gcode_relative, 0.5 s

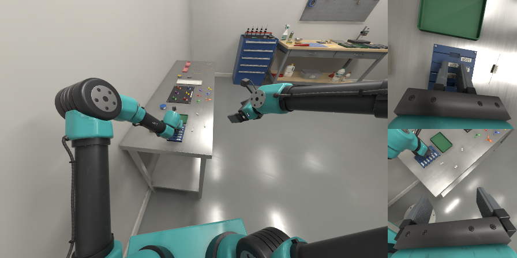R 483 -270 306, 64 32 -70, 61 -76 21, 94. L 698 19 41, 54 -9 -84, -25 -97 -6, 21. Camera 51 -11 654, 70 -10 -70, -13 -99 0

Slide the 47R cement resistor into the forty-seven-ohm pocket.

T2 G91 G1 X-1.1 Y-0.8 Z-4.8 A0.0 B0.0 C0.0 S16.2
